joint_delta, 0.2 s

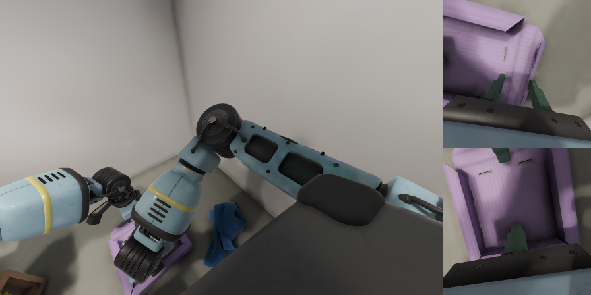R joints 113 -5 -125 104 64 -60 111, 376 55 16, 30 5 -95, 18 -98 0, 0. L joints 112 12 -122 76 -81 60 -19, 533 76 29, 1 1 -100, 99 17 1, 51. Torso joints 456. Base. Camera 151 -47 582, 64 -41 -65, -55 -84 0

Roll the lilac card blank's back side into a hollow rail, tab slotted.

R484496488480487510498500 L486496509476525519471499 T499 B500500500
